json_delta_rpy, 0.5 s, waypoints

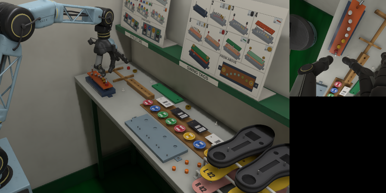R 701 212 133, 1 1 -100, 95 32 1, 27, tips 0 -26 176, 30 124 157, 0 24 178, -30 124 157. Base. Camera 68 -1015 783, 50 70 -51, 81 -58 -1

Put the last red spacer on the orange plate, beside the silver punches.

{"arm": {"position": {"x": 79.7, "y": 55.2, "z": -23.1}, "rotation": {"roll": 4.5, "pitch": 1.8, "yaw": -35.1}, "thumb": {"thumb_x": 0.0, "thumb_y": 0.6, "thumb_z": -0.1}, "index": {"index_x": 0.0, "index_y": 0.1, "index_z": -0.1}, "middle": {"middle_x": 0.0, "middle_y": 0.1, "middle_z": 0.0}, "ring": {"ring_x": 0.0, "ring_y": 0.3, "ring_z": -0.3}}}
